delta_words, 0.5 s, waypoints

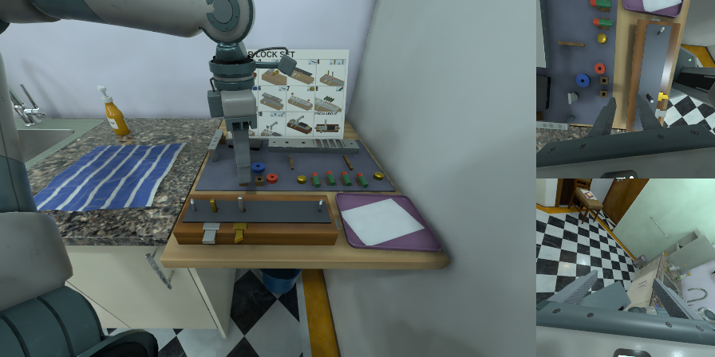R -73 -94 -270, -86 51 -4, -34 -52 79, 128. L -53 253 345, 0 100 -1, 23 -1 -97, 45. Base. Head 22 39. Camera 349, 0 63 78, 100 0 0

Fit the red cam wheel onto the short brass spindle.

R right 0 tipaway 0 L right 64 down 54 away 79 tipaway 1 ccw 16 B500500500
